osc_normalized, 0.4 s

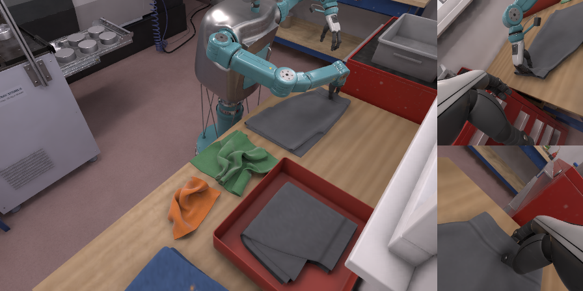R 520 139 21, 0 -6 -100, 6 100 -6, 0, tips 16 45 122, 23 56 125, 4 55 124. L 372 332 183, 0 0 -100, -86 52 0, 83, tips 15 3 125, 21 -96 126, 4 -96 125. Base. Camera 748 -1086 867, -41 54 -74, 79 61 0

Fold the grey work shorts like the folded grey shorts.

[0.001, 0.039, 0.008, 0.000, 0.000, 0.000, 0.60, -0.009, -0.152, 0.039, 0.001, 0.086, 0.027, -0.004, 0.052, 0.019, 0.000, 0.000, 0.000, 0.000, 0.000, 0.000, -0.73, 0.000, 0.000, 0.000, 0.000, 0.000, 0.000, 0.000, 0.000, 0.000, 0.000, 0.000, 0.000]
